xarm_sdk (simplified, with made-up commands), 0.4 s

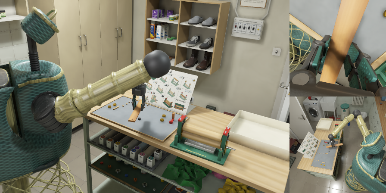R 620 -25 162, 0 0 -100, 74 -67 0, 39. Base. Camera -106 -1324 908, 46 78 -41, 87 -49 4
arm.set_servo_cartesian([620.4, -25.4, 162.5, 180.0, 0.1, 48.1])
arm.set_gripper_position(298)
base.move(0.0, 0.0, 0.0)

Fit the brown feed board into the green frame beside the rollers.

arm.set_servo_cartesian([649.6, -93.2, 181.8, 179.5, -0.1, 30.7])
arm.set_gripper_position(225)
